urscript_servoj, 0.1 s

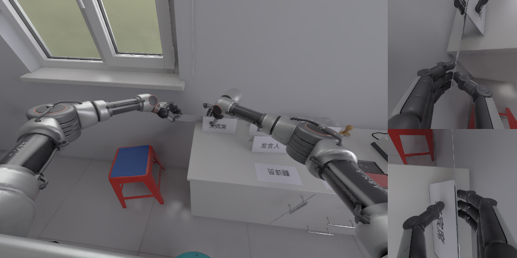R joints 73 9 -86 60 70 -54 48, 789 -17 76, 36 33 -87, 92 2 39, 23, tips 0 -25 145, 23 16 147, 0 16 146, -23 16 146. L joints 77 34 -97 68 115 -28 13, 794 189 81, 46 -62 -64, -87 -14 -48, 0, tips 0 9 145, 23 -3 146, 0 -4 146, -23 -5 147. Torso joints 645. Base. Camera 130 10 648, 70 8 -71, 12 -99 0
servoj([1.2743, 0.1619, -1.5096, 1.0490, 1.2166, -0.9360, 0.8427]) # right
rq_move(209) # right
set_thumb([0.000, -0.025, 0.145]) # right
set_index([0.023, 0.016, 0.147]) # right
set_middle([0.000, 0.016, 0.146]) # right
set_ring([-0.023, 0.016, 0.146]) # right
servoj([1.3521, 0.5887, -1.6918, 1.1946, 2.0052, -0.4817, 0.2310]) # left
rq_move(255) # left
set_thumb([0.000, 0.009, 0.145]) # left
set_index([0.023, -0.003, 0.146]) # left
set_middle([0.000, -0.004, 0.146]) # left
set_ring([-0.023, -0.005, 0.147]) # left
set_torso([0.645])
set_base([0.000, 0.000, 0.0000])

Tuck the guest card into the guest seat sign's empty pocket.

servoj([1.2734, 0.1606, -1.5110, 1.0473, 1.2132, -0.9327, 0.8427]) # right
rq_move(240) # right
set_thumb([0.000, -0.014, 0.141]) # right
set_index([0.023, 0.009, 0.144]) # right
set_middle([0.000, 0.009, 0.144]) # right
set_ring([-0.023, 0.009, 0.144]) # right
servoj([1.3199, 0.5723, -1.6436, 1.1597, 2.0301, -0.4992, 0.1790]) # left
set_thumb([0.000, -0.001, 0.139]) # left
set_index([0.023, 0.003, 0.144]) # left
set_middle([0.000, 0.004, 0.142]) # left
set_ring([-0.023, 0.001, 0.145]) # left
set_base([0.000, 0.000, 0.0001])
